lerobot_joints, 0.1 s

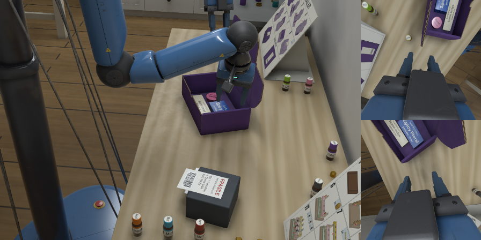R joints 19 -1 113 17 -111 -71, 422 -270 186, 9 26 -96, 85 -52 -6, 57. L joints -1 27 75 21 -104 -92, 583 129 192, -5 -34 -94, -99 13 0, 41. Torso joints 814. Base. Camera -112 -1176 851, 32 75 -58, 93 -37 2
{"right_j1.pos": 19.3, "right_j2.pos": -0.6, "right_j3.pos": 112.7, "right_j4.pos": 17.4, "right_j5.pos": -111.2, "right_j6.pos": -71.1, "right_grip.pos": 61, "left_j1.pos": -1.2, "left_j2.pos": 26.6, "left_j3.pos": 75.5, "left_j4.pos": 20.6, "left_j5.pos": -103.6, "left_j6.pos": -91.9, "left_grip.pos": 43, "t1.pos": 814.3, "forward.pos": 0.0, "left.pos": 0.0, "turn_left.pos": 0.0}

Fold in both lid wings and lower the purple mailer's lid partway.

{"right_j1.pos": 21.2, "right_j2.pos": 9.4, "right_j3.pos": 100.7, "right_j4.pos": 19.6, "right_j5.pos": -111.6, "right_j6.pos": -85.2, "right_grip.pos": 61, "left_j1.pos": -1.2, "left_j2.pos": 26.7, "left_j3.pos": 75.5, "left_j4.pos": 20.6, "left_j5.pos": -103.7, "left_j6.pos": -91.9, "left_grip.pos": 43, "t1.pos": 814.3, "forward.pos": 0.1, "left.pos": -0.2, "turn_left.pos": 0.0}
